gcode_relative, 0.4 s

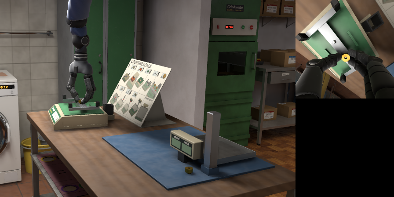R 697 133 117, 0 0 -100, 60 -80 0, 17, tips 0 -20 177, 15 19 178, -15 20 179. Base. Camera 44 -1461 493, 53 82 -21, 85 -53 3

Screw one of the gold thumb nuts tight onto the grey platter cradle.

G91 G1 X3.1 Y-0.5 Z-0.2 A-0.2 B-0.2 C-45.2 S0.0
M100 (thumb) 0.0 15.0 -6.2
M100 (index) 0.0 -10.5 -3.9
M100 (middle) 0.0 -11.4 -4.4
